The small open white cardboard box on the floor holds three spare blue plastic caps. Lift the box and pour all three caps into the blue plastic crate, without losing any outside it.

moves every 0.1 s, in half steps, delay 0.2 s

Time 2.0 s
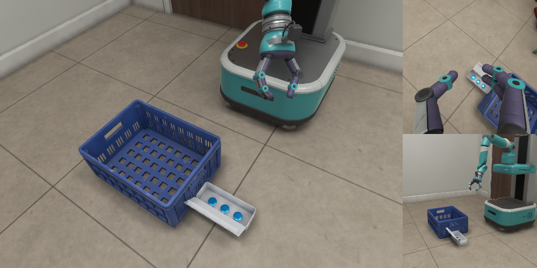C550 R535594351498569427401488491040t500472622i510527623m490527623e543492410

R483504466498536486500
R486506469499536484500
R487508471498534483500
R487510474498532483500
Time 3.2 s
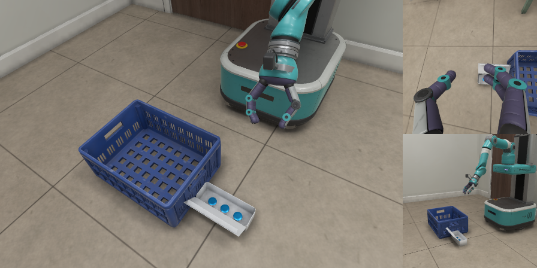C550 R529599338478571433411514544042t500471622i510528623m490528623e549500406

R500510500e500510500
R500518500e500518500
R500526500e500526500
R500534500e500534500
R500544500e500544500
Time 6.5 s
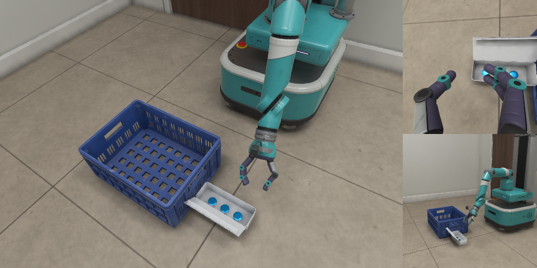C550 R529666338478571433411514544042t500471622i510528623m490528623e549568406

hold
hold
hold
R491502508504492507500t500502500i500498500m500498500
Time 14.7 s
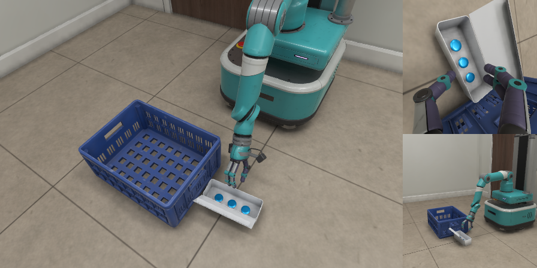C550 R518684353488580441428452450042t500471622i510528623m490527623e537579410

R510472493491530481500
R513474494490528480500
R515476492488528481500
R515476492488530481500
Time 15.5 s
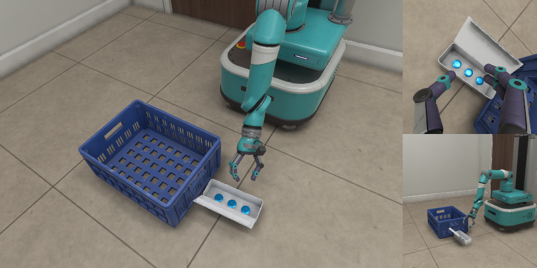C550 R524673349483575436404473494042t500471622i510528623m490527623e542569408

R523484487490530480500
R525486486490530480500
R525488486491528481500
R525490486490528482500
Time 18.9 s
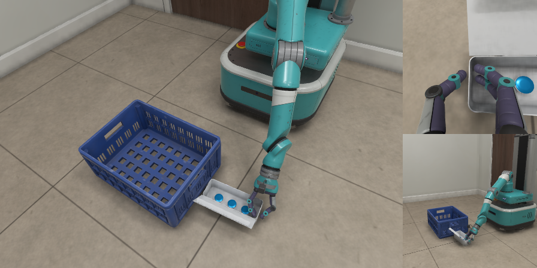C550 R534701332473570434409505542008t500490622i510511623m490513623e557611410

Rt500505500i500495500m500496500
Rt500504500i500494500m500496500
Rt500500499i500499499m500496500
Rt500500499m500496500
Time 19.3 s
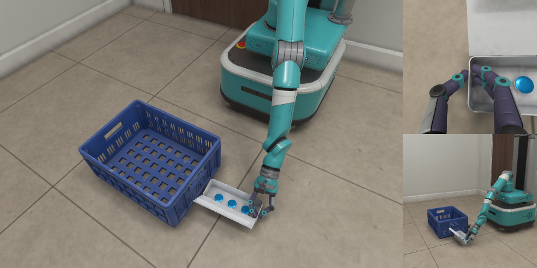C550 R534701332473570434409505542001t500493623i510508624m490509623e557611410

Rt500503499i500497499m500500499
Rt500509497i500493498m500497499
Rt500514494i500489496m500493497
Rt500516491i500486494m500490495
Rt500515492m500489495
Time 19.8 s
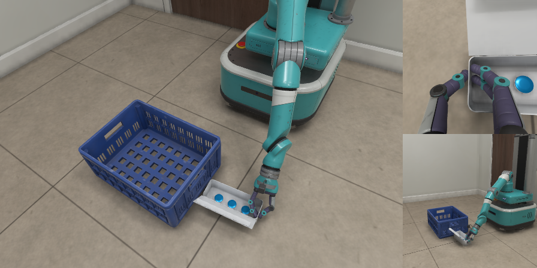C550 R534701332473570434409505542000t500495622i510507624m490508623e557611410

hold
hold
R507482499
R517462498
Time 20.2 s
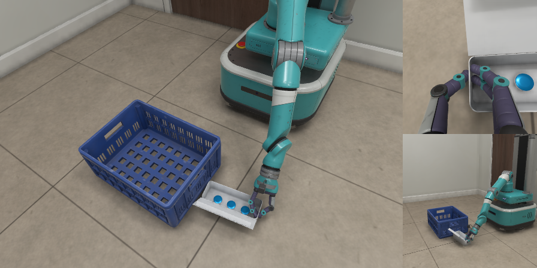C550 R534701332473571434409505542000t500495622i510507624m490507623e557611410

R524440500
R524424500
R523408498
R519402497
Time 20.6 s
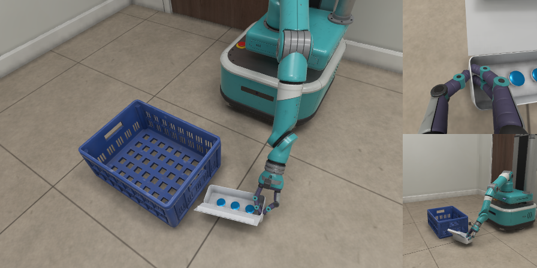C550 R538690331473570434409505542000t500495622i510507624m490507623e558595405

R514404498
R509416498
R504448499
hold
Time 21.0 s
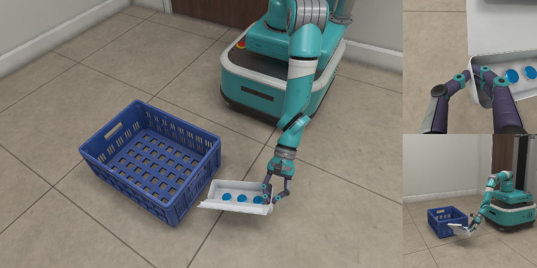C550 R541670331473570434409505542000t500495622i510507624m490507623e560575403

hold
hold
hold
R488466492502506496500
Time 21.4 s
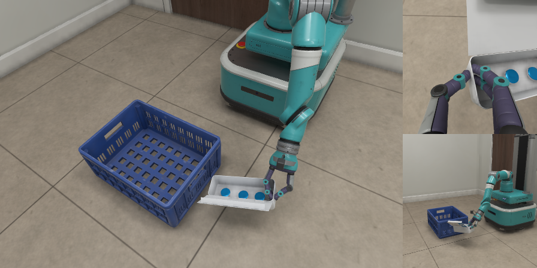C550 R541669331473570434409505542000t500495622i510507624m490508623e560573403

R474432483501512489500t500513494i500485493
R464408481498516486500
R457404485498516483500
R450400489497514481500
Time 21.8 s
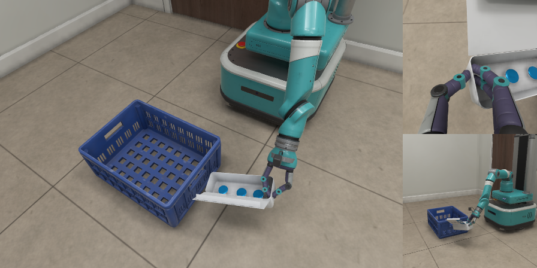C550 R536655328473572436414512550000t500495622i510508624m490508623e558565405

R449406492495514483500
R461432495495510486500
R473458500496506490500
R477474502497504494500
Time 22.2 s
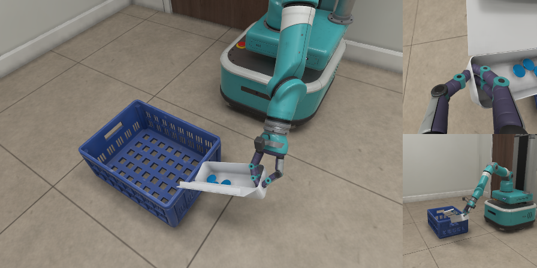C550 R528639327476573436420523556000t500496622i510507624m490508623e553553409

R480478502499504496500
R480478502497504494500
R481476503497504494500
R481476503497504494500
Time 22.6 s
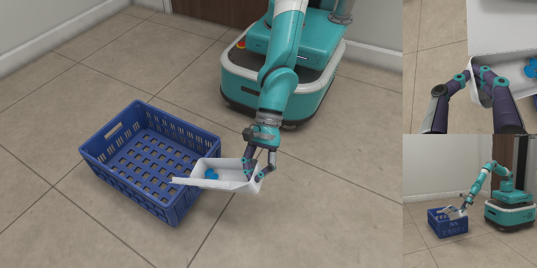C550 R523634327478573435423528558000t500496622i510508624m490508623e550550411

R463466506496506490500
R438452512492510483500
R421444520490512477500
R411448529487514474500
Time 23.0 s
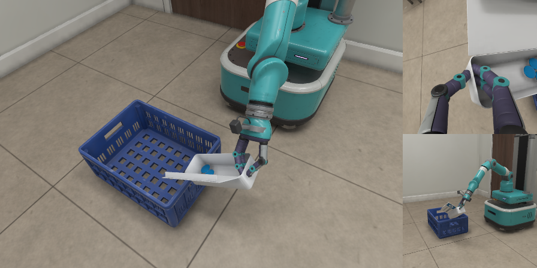C550 R513625329482572433430537560000t500496622i510508624m490508623e545546415

R405460534483514472500
R403474538480514472500
R406488541479514470500t500512494i500484492m500488494
R411500545479512470500
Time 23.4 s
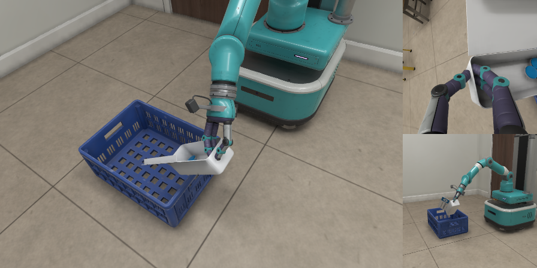C550 R497618335488568428443555561000t500496622i510508624m490508623e534544422

R417510545477512472500
R422518545476514473500
R428522546476514473500
R432526547476514476500
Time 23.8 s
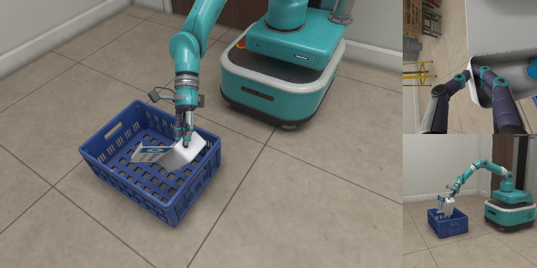C550 R477620345494556417464576554000t500495622i510507624m490508623e521549428

R438528548476514476500
R442532549473514476500
R446532548473514476500
R449532548473514479500
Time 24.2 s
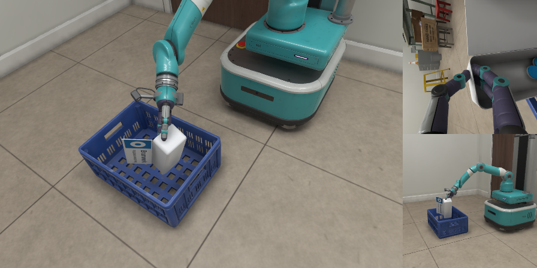C550 R465626355494541409484590541000t500495622i510507624m490508623e511559435

R453530547473516479500
R456530547473516479500
R459528547471516480500
R462526547471516480500
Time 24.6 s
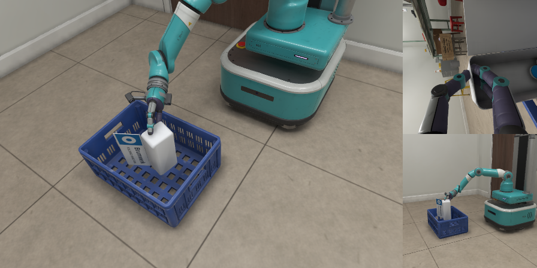C550 R456631363490526404500597526000t500495622i510507624m490508623e504571441

R465522548471516480500
R466520546471516480500
R469518546471514480500
R471514545470514481500
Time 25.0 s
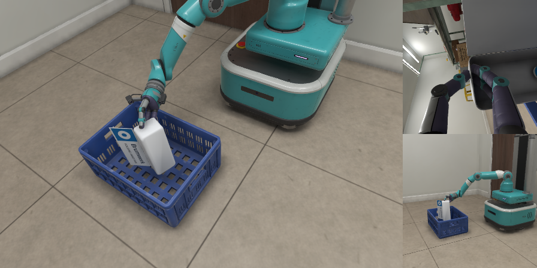C550 R447636374480506402518598502000t500495622i510507624m490508623e501584447

R471510545469516480500
R472508544469516480500
R475506544470514481500
R478504544470512481500
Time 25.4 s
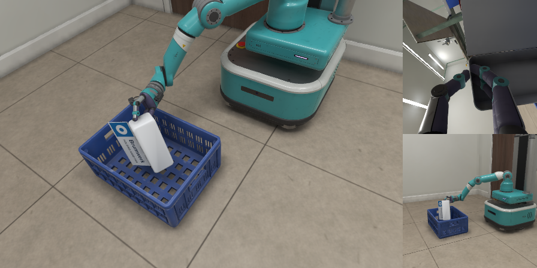C550 R441637384470488405531593479000t500495622i510506624m490508623e501594452

R478502541470512481500
R481500539473512484500i500486494
R484498533477510486500
R486498529478510487500
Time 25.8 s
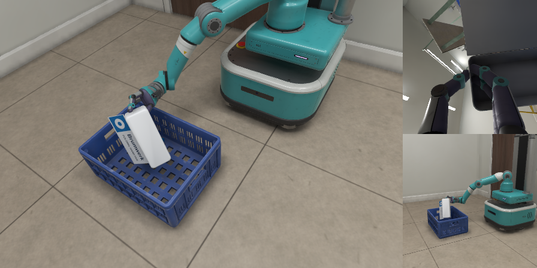C550 R437637391461475411538583460000t500495622i510506624m490508623e502603455

R489498521484506491500
hold
hold
R500500500
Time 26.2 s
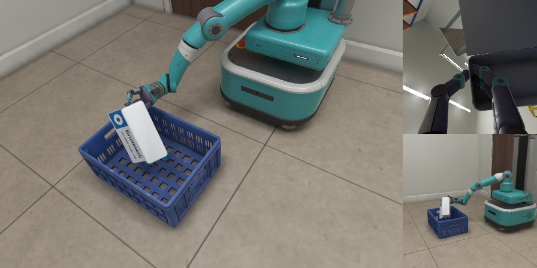C550 R435637396455469416542576450000t500495622i510506624m490508623e503606456

hold
R505492488504498502500
R516478467512490508500
R526464448519482515500
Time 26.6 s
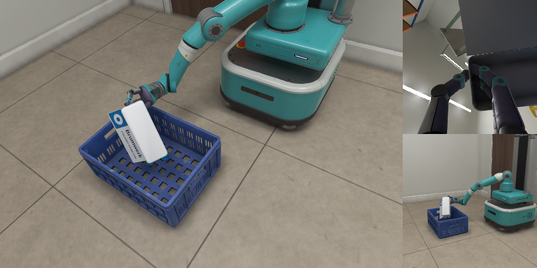C550 R436636394457470415541577452000t500495622i510506624m490507623e502605456

R533458438524478518500
R538454434526478520500
R542454436526480520500
R545454436526480520500
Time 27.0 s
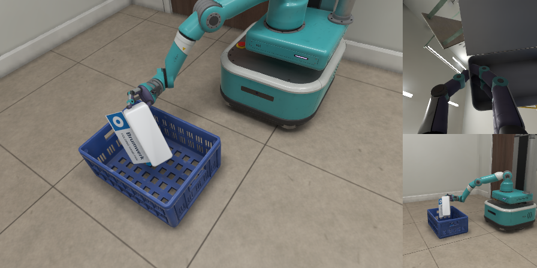C550 R442629383471479407537587469000t500495622i510506624m490507623e500592451

R547456439526480520500
R550458439527478521500
R551460441527480521500
R554464444527480521500
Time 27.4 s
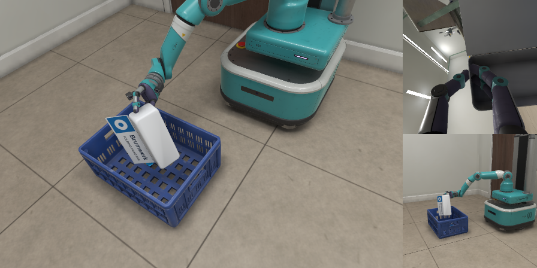C550 R452620370487494401526596491000t500495622i510506624m490507623e502577445

R557466444527482521500
R561472445527482521500
R562476447527482521500
R565482450528482523500
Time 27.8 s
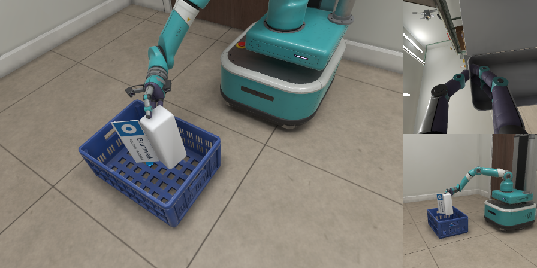C550 R464613358499512401511599512000t500495622i510506624m490507623e507563440

R568486450527484524500
R569492451527486524500
R571498453527486524500
R572504457527486524500
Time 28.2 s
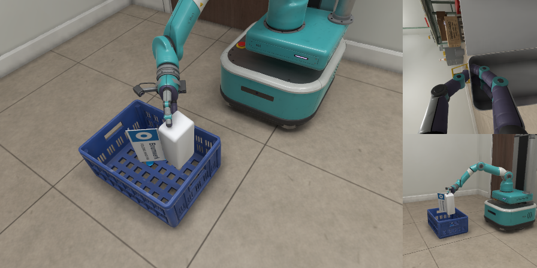C550 R478611348507532405492595531000t500495622i510506624m490507623e515552434

R573512459527486524500
R574518460527486524500
R574524463525486526500
R574530466524488527500
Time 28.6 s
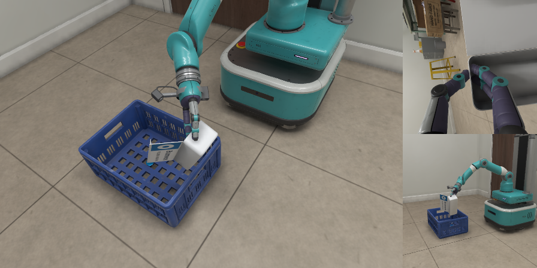C550 R495614338508553415470582548000t500495622i510506624m490507623e524546427

R574536469525488528500
R574542472524488530500
R574548474522488531500
R575558479521490530500
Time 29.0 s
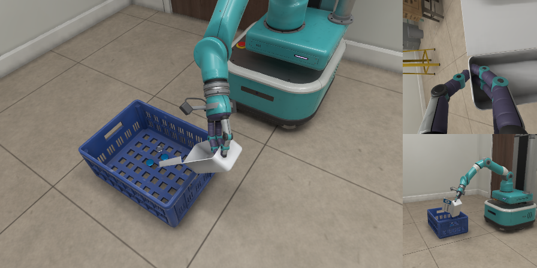C550 R508621333504566425452567557000t500495622i510506624m490507623e534545421

R572564481520490531500
R569572487518490532500
R566576490517490534500
R560582495515490535500
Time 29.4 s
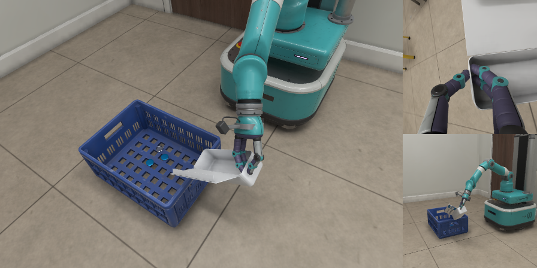C550 R523634329493575435435546560000t500495622i510506624m490507623e545549413

R550584499511490533500
R542586502507492532500
R536594508503492530500
R531602510501490531500
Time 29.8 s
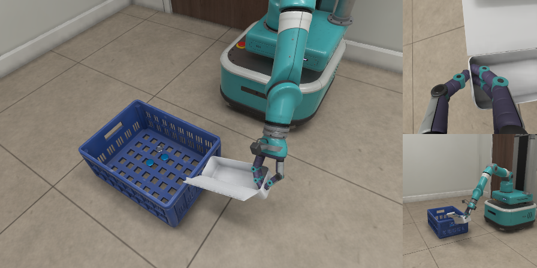C550 R534652329479578441423524559000t500495622i510506624m490507623e555561407

R522612513498492531500
R512610513497494527500
R502602509496496517500
R494590503
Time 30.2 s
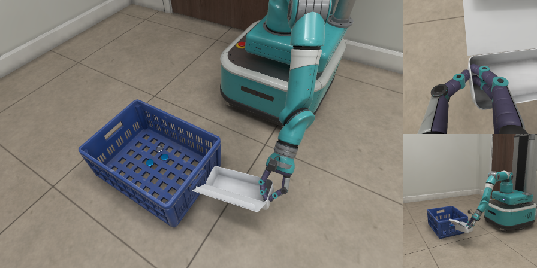C550 R538677331466571438416506554000t500495622i510506624m490507623e561579403

R494576500
R494564500
R496552498
R496544498e499562523
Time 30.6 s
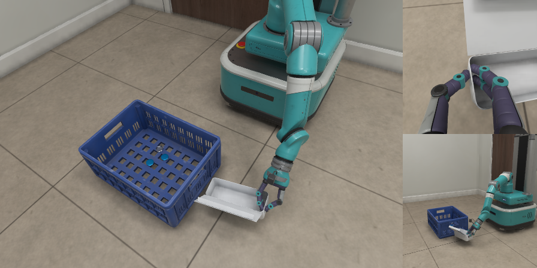C550 R537691331465570438416505553000t500495622i510506624m490507623e561597404

R496536498
R497530500
R499526499
R499518499
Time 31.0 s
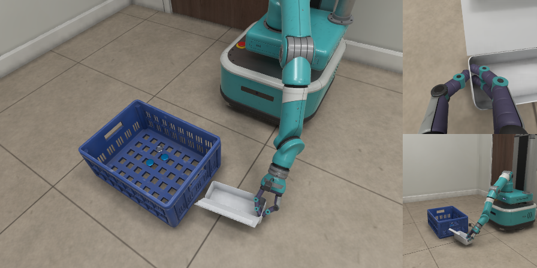C550 R536699331465570438416505553000t500495622i510506624m490507623e561609409

hold
R500504500
hold
hold
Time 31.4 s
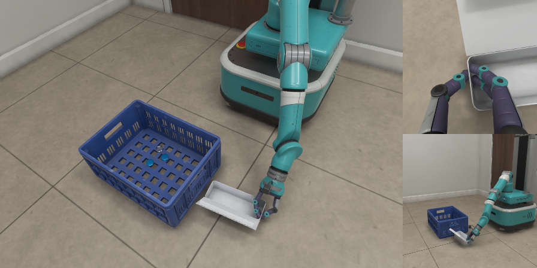C550 R536701331465570438416505553000t500494623i510506624m490507623e561613410

R500498500t500509496i500491495m500491496
R500496500t500503499i500497499m500497499
R500494500t500499500i500501500m500501500
R500494500t500498500i500502500m500502500
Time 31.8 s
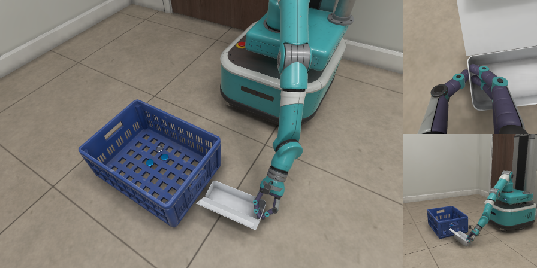C550 R536701331465570438416505553000t500494623i510506624m490508623e561613410

R500492500t500497500i500503500m500503500
R500488500t500495500i500505500m500505500
R503474506t500487499i500513499m500513500
R508458515t500480499i500519499m500520500
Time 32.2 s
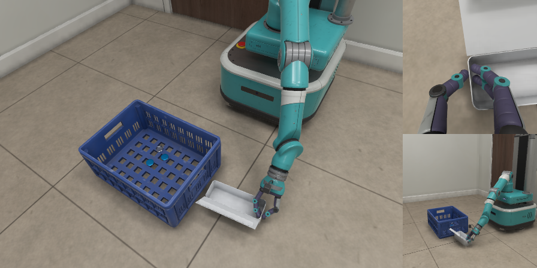C550 R536699331465570438415505553005t500490623i510509624m490511623e561610409

R513438523t500475499i500525499m500526500
R517424531t500473500i500527500m500529500
R521412538t500480500i500521500m500520500
R522408542i500513499m500510499
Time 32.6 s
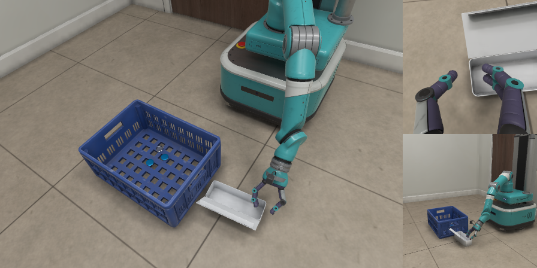C550 R539685336465570437415505553063t500462623i510537624m490540624e562591403

R520412541i500506499
R518418538
R517428534
R515440529
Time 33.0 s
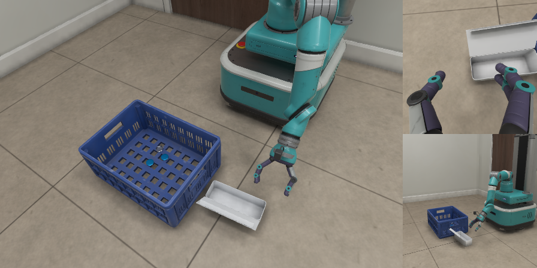C550 R543667344465570437415505553077t500454623i510546623m490546623e564569403

R510464518
hold
hold
hold
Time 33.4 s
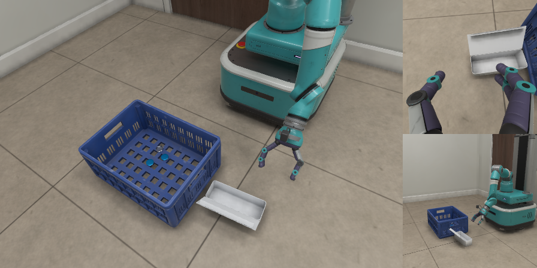C550 R545661347465570438415505553078t500454623i510546623m490546623e566560405

hold
hold
hold
hold
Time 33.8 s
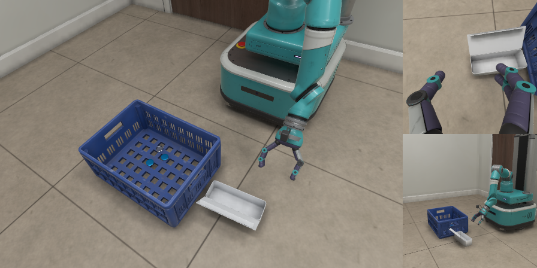C550 R545661347465570438416505553078t500454623i510546623m490546623e566560405

hold
hold
hold
hold
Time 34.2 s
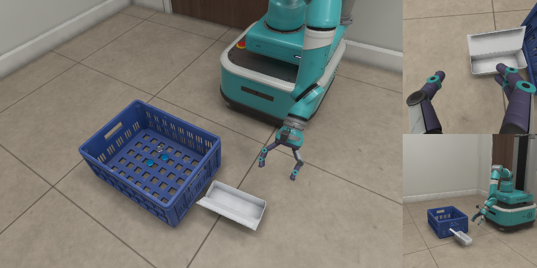C550 R545661347465570438416505553078t500454623i510546623m490546623e566560405

done
